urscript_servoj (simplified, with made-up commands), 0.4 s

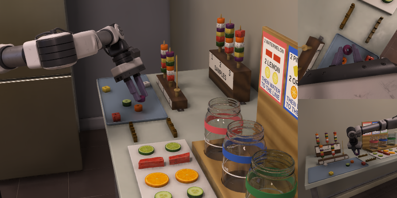R joints 38 104 -93 119 -107 94 117, 724 94 83, 41 -29 -87, -58 -82 0, 28. Torso joints 624. Base. Camera 839 -1265 643, -6 92 -39, 100 5 -4
servoj([0.6608, 1.8072, -1.6247, 2.0831, -1.8609, 1.6437, 2.0393])
rq_move(191)
set_torso([0.624])
set_base([0.000, 0.000, 0.0000])

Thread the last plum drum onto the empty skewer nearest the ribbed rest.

servoj([0.6549, 1.8559, -1.5199, 2.0015, -1.8198, 1.5463, 1.6729])
rq_move(195)
